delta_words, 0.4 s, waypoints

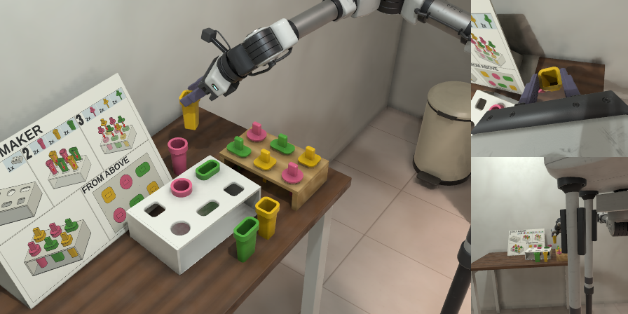R -108 808 1172, -71 67 22, 28 -1 96, 41. Base. Camera 998, 0 65 76, 100 1 0

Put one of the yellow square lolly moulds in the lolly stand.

R left 29 up 23 near 106 ccw 29 close 14 B500500500
